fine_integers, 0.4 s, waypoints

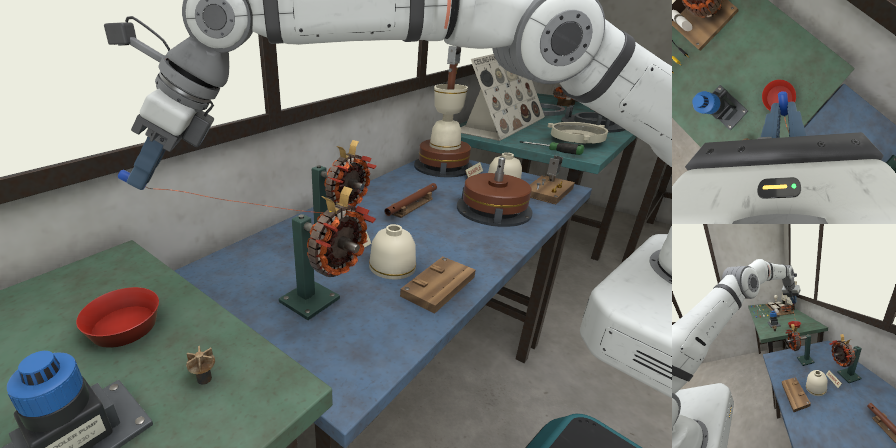R 565 681 1068, 35 46 -82, 80 -60 0, 11. Base. Camera 2 820 1267, 68 -56 -47, -64 -77 -2
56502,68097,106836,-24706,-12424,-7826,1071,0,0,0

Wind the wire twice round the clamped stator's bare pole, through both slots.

46357,67957,108258,-25152,-14423,-5041,44,2,0,-1
